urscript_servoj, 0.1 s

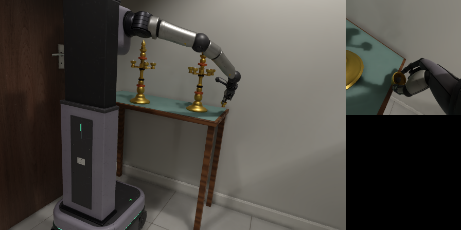R joints 70 70 65 43 -8 -38 -60, 474 -526 835, 3 27 -96, 99 -10 0, 19, tips 13 17 104, 14 61 105, 6 37 55, -8 34 49. Torso joints 836. Base. Camera -948 -752 1089, 90 35 -25, 39 -92 10
servoj([1.2140, 1.2150, 1.1307, 0.7529, -0.1474, -0.6715, -1.0396])
rq_move(193)
set_thumb([0.013, 0.017, 0.104])
set_index([0.014, 0.061, 0.105])
set_middle([0.006, 0.037, 0.055])
set_ring([-0.008, 0.034, 0.049])
set_torso([0.836])
set_base([0.000, 0.000, 0.0000])

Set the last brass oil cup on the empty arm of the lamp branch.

servoj([1.2040, 1.2240, 1.1367, 0.8444, -0.1564, -0.5904, -1.0346])
rq_move(240)
set_thumb([0.014, 0.033, 0.100])
set_index([0.015, 0.044, 0.101])
set_middle([0.006, 0.037, 0.053])
set_ring([-0.008, 0.035, 0.048])
set_base([0.000, 0.000, 0.0001])
